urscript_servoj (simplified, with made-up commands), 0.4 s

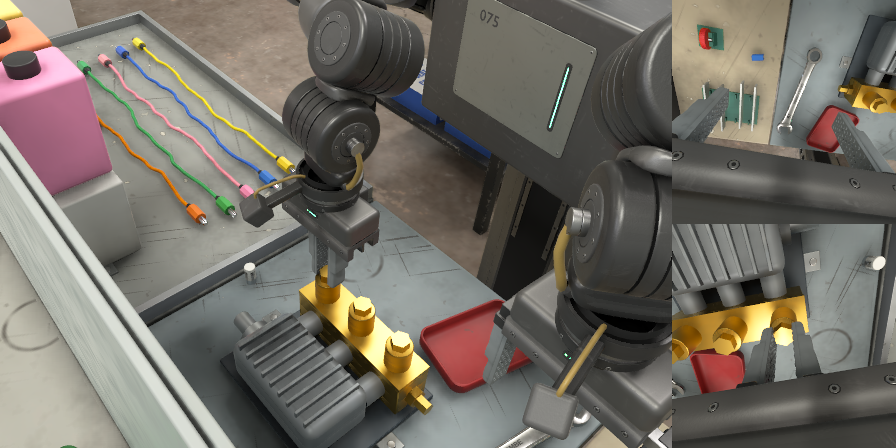R joints 115 -11 -102 75 -80 28 171, 500 67 110, 0 0 -100, 10 -99 0, 18. L joints 144 36 -137 96 -78 40 137, 506 375 217, 0 0 -100, 0 -100 0, 110. Torso joints 623. Camera 785 457 650, -43 -58 -69, -81 59 2
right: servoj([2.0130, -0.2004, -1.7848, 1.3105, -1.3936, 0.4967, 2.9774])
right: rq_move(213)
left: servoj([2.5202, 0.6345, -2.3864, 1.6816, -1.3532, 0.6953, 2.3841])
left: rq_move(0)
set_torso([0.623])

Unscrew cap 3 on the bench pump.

right: servoj([2.0972, -0.2124, -1.9230, 1.3613, -1.2203, 0.5975, 2.6254])
right: rq_move(255)
left: servoj([2.5196, 0.6333, -2.3872, 1.6791, -1.3535, 0.6965, 2.3821])
